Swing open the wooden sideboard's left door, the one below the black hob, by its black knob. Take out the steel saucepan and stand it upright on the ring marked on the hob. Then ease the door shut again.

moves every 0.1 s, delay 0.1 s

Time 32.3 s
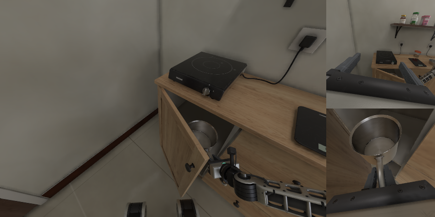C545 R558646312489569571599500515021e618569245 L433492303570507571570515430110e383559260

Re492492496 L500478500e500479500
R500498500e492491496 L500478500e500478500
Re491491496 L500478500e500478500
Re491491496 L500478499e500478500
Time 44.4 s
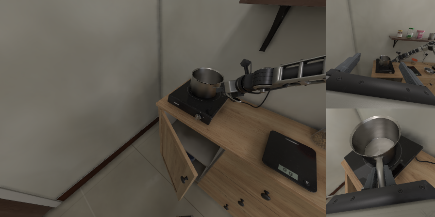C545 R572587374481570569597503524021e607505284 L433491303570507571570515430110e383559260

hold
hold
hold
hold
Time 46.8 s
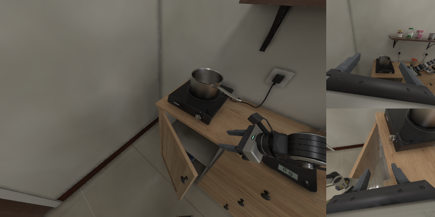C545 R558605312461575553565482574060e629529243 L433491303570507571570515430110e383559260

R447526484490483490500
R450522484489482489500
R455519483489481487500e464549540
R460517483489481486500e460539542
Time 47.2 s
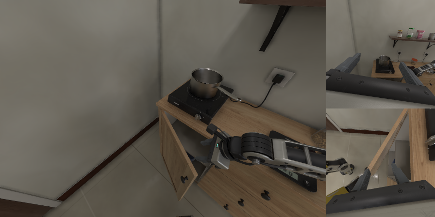C545 R538616306461585535546485587060e620559257 L433491303570507572570515430110e383559260

R466516485490482486500
R471517485490483485500
R477519485491484484500
R482522487492484483500
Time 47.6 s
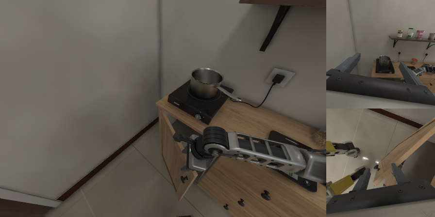C545 R520624298477597509514494599060e602574274 L433491303570507572570515430110e383558260

R488526488492485482500
R492528489492486482500
R496530490493486481500
R499532492494486481500
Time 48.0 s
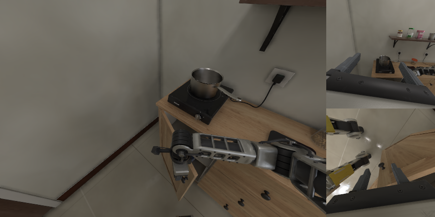C545 R514636293503600494491506599060e583580283 L433491303570507572570515430110e383558260

R502532493495486482500
R503531493496486484500
R503528494496488486500
R503524495497491489500
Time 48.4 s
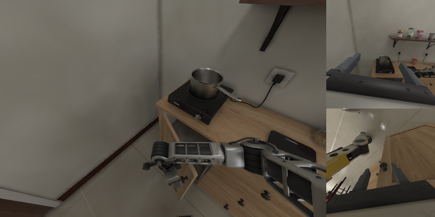C545 R514650290532594490473520594060e566583286 L433491303570507572570515430110e383558260

R502517497498493492500
R502511498499495495500
R501505499
hold
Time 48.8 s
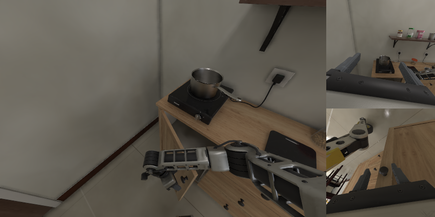C545 R515658288546588491466527590060e557585286 L433491303570507572570515430110e383559260

hold
R507506502501500500497
R515513504501500500494
R520516505
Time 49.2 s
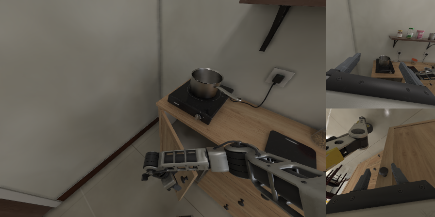C545 R516659288546588492465527590057e558585285 L433491303570507571570515430110e383559260

R520516506501500500500
R517514505
R512510503
R507505502
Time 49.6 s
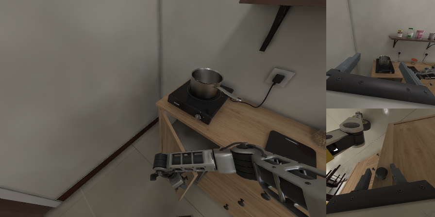C545 R524665290546588492465526590054e563586284 L433491303570507571570515430110e383559260

R502502501500500500497
hold
R499499500500500500460
R499499500500500500460
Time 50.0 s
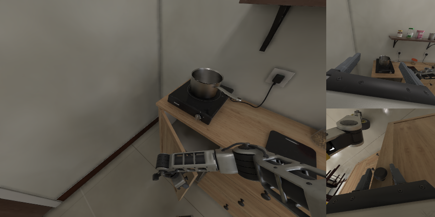C545 R526667291546588492465526590051e564586284 L433491303570507571570515430110e383559260

R499500500501500500490
R499500500501500500490
R499500500500500500490
hold
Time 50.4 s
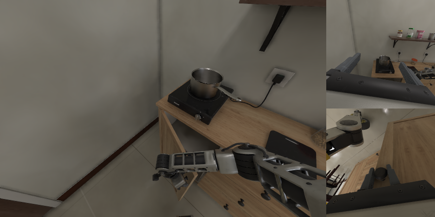C545 R526667291547588493465525590034e564586284 L433491303570507571570515430110e383559260

hold
R508500504500497500500
R518499507500495500500
R528499512500492500500
R533499516499490500500
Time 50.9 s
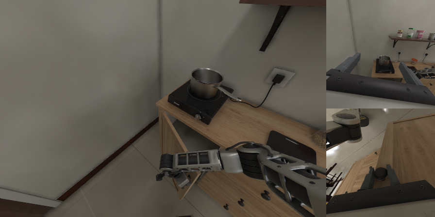C545 R530667292547588495462525589034e567585285 L433491303570507571570515430110e383559260

R539499520499489500500e530488501
R542499524499487499500
R543499527500487499500
R540499528500488499500
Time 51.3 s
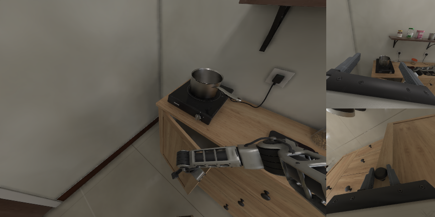C545 R549668302546589504445525580034e580579285 L433491303570507571570515430110e383559261

R534499527500489499500
R528499524500491499500
R521499519500493499500
R514499514500495499500
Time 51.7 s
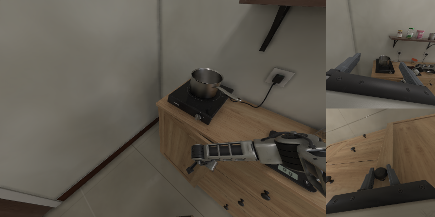C545 R563668313545589512432525569034e590573286 L433491303570507571570515430110e383559260

R508499510500497499500
R505499507499498499500
R503499505499499500500
R502499504499499500500
